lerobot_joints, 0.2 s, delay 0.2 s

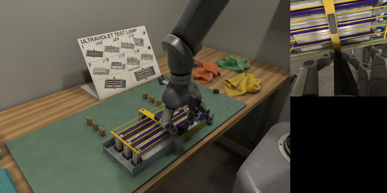R joints -36 15 -36 138 -4 37 92, 402 -12 109, -3 -10 -99, -26 -96 10, 19, tips 0 -23 175, 30 95 176, 0 19 177, -30 98 175. Torso joints 800. Base. Camera 82 494 565, 60 -63 -50, -72 -69 1
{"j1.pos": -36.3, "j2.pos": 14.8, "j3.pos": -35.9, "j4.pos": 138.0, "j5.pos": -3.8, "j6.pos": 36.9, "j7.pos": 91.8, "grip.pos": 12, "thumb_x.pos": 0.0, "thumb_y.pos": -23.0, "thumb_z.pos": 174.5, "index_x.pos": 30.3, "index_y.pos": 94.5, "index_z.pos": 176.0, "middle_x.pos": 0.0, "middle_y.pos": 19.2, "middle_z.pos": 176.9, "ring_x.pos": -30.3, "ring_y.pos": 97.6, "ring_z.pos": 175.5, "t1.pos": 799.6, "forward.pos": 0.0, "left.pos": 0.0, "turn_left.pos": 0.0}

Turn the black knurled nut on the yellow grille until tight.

{"j1.pos": -36.3, "j2.pos": 14.0, "j3.pos": -35.8, "j4.pos": 138.0, "j5.pos": -4.8, "j6.pos": 37.2, "j7.pos": 90.4, "grip.pos": 16, "thumb_x.pos": 0.0, "thumb_y.pos": -25.2, "thumb_z.pos": 174.6, "index_x.pos": 30.3, "index_y.pos": 94.4, "index_z.pos": 176.1, "middle_x.pos": 0.0, "middle_y.pos": 22.0, "middle_z.pos": 177.6, "ring_x.pos": -30.3, "ring_y.pos": 97.9, "ring_z.pos": 175.4, "t1.pos": 799.7, "forward.pos": 0.0, "left.pos": 0.0, "turn_left.pos": 0.0}
